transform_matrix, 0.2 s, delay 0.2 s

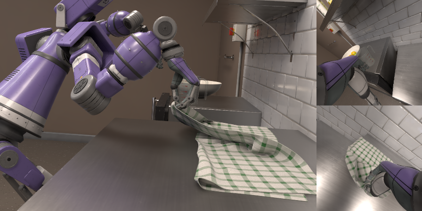R 138 -629 990, -18 19 -97, 64 -72 -26, 0, tips 18 45 122, 26 55 126, 4 51 124, -13 48 122. L 475 -96 1074, 0 0 -100, -100 0 0, 96, tips 15 12 123, 21 -106 124, 4 -106 125, -13 -107 122. Camera -613 -1390 1144, 66 74 -15, 75 -66 6
right matrix: 0.744 0.644 -0.176 0.138 0.668 -0.720 0.187 -0.629 -0.006 -0.257 -0.966 0.990; gripper: 0.000; thumb: 0.018 0.045 0.122; index: 0.026 0.055 0.126; middle: 0.004 0.051 0.124; ring: -0.013 0.048 0.122
left matrix: 0.001 -1.000 -0.001 0.475 -1.000 -0.001 0.000 -0.096 0.000 0.001 -1.000 1.074; gripper: 0.096; thumb: 0.015 0.012 0.123; index: 0.021 -0.106 0.124; middle: 0.004 -0.106 0.125; ring: -0.013 -0.107 0.122

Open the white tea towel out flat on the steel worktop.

right matrix: 0.832 0.524 -0.184 0.128 0.555 -0.784 0.277 -0.558 0.001 -0.332 -0.943 0.972; thumb: 0.020 0.070 0.108; index: 0.019 0.035 0.116; middle: 0.004 0.044 0.120; ring: -0.013 0.047 0.122
